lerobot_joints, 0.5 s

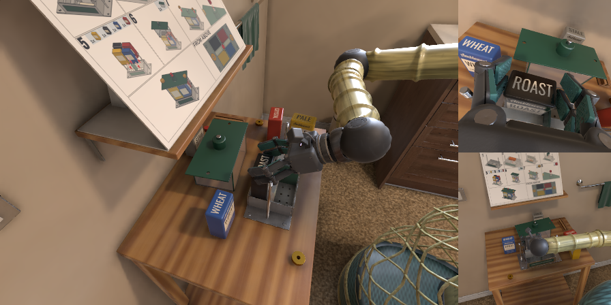R joints 73 13 96 118 18 98 84, 682 202 146, 83 14 -54, 16 -99 -1, 80. Torso joints 637. Camera 541 567 581, 38 -59 -71, -87 -49 -7
{"j1.pos": 72.9, "j2.pos": 12.7, "j3.pos": 96.4, "j4.pos": 117.9, "j5.pos": 18.1, "j6.pos": 98.1, "j7.pos": 83.9, "grip.pos": 71, "t1.pos": 637.2}

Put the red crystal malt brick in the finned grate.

{"j1.pos": 74.7, "j2.pos": 13.1, "j3.pos": 98.7, "j4.pos": 122.7, "j5.pos": 21.4, "j6.pos": 102.0, "j7.pos": 83.5, "grip.pos": 71, "t1.pos": 637.2}
